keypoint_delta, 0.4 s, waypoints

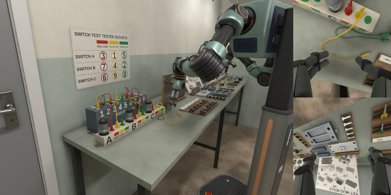R 628 196 1421, -11 89 43, -78 19 -59, 126, tips 0 -75 146, 12 74 147, -12 74 147. L 167 307 961, -12 99 8, 32 -4 95, 64, tips 0 41 140, 12 -40 141, -12 -40 141. Base. Camera 420, 0 28 96, 100 -1 0

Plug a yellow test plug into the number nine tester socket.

R500500500i500500500m500500500 L503502503504502475495497534t500488489i500514489m500514489 B500500500
